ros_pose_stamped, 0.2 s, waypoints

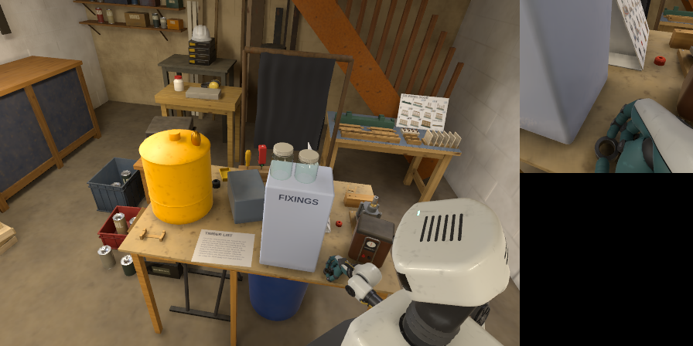R 421 -315 9, 34 42 -84, 78 -62 1, 15, tips 17 25 107, 17 67 108, 6 44 69, -10 40 61, -21 39 55. Base. Camera -62 356 1038, 69 -44 -57, -50 -86 5
pose: {position: {x: 0.4213, y: -0.3152, z: 0.0085}, orientation: {x: -0.863, y: -0.416, z: -0.258, w: 0.121}}
gripper: {position: 0.0151}
thumb: {thumb_x: 0.0170, thumb_y: 0.0250, thumb_z: 0.1067}
index: {index_x: 0.0173, index_y: 0.0666, index_z: 0.1077}
middle: {middle_x: 0.0062, middle_y: 0.0436, middle_z: 0.0685}
ring: {ring_x: -0.0097, ring_y: 0.0400, ring_z: 0.0610}
little: {little_x: -0.0207, little_y: 0.0395, little_z: 0.0551}
base: {forward: 0.0000, left: 0.0000, turn_left: 0.000}

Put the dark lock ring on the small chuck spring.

pose: {position: {x: 0.4214, y: -0.3148, z: 0.0183}, orientation: {x: -0.863, y: -0.416, z: -0.259, w: 0.122}}
gripper: {position: 0.0005}
thumb: {thumb_x: 0.0167, thumb_y: 0.0304, thumb_z: 0.1044}
index: {index_x: 0.0182, index_y: 0.0591, index_z: 0.1046}
middle: {middle_x: 0.0062, middle_y: 0.0436, middle_z: 0.0665}
ring: {ring_x: -0.0097, ring_y: 0.0401, ring_z: 0.0587}
little: {little_x: -0.0207, little_y: 0.0397, little_z: 0.0537}
base: {forward: 0.0002, left: 0.0001, turn_left: 0.000}
